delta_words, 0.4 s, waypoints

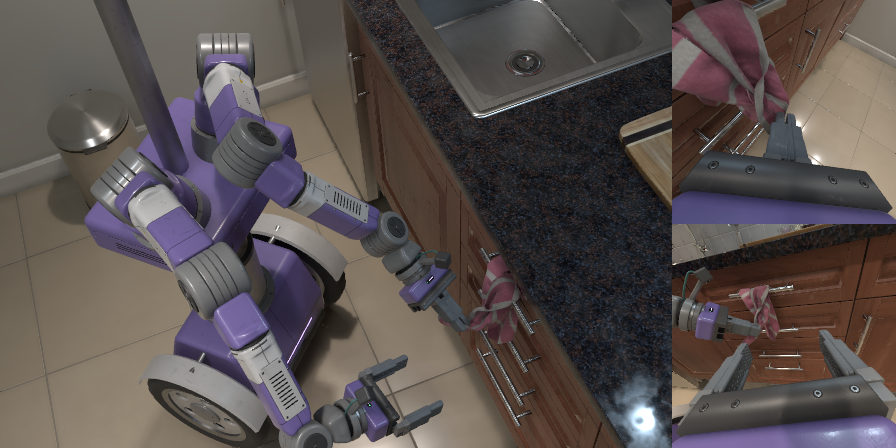R -10 1348 659, 82 25 51, 52 0 -85, 94. L 77 1415 815, 58 62 -53, -67 0 -74, 2. Camera 2148, -9 79 60, 99 11 0

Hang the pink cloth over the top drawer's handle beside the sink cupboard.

R left 2 up 6 near 4 tipaway 0 L right 16 down 19 away 5 tipaway 0 open 40
